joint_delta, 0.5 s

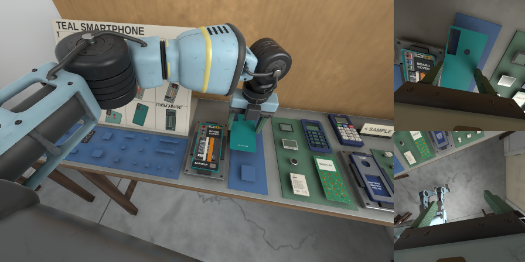R joints 63 131 -4 124 136 -93 22, 286 -409 285, 0 0 -100, 0 -100 0, 110. L joints 127 3 -97 68 -85 86 -109, 571 -25 40, 1 2 -100, 10 -99 -1, 72. Torso joints 321. Base. Head 16 50. Camera 215 21 414, 62 18 -77, 27 -96 0

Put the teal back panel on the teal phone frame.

R499498497503497503501500 L520684487801488482615498 T503 B500500500
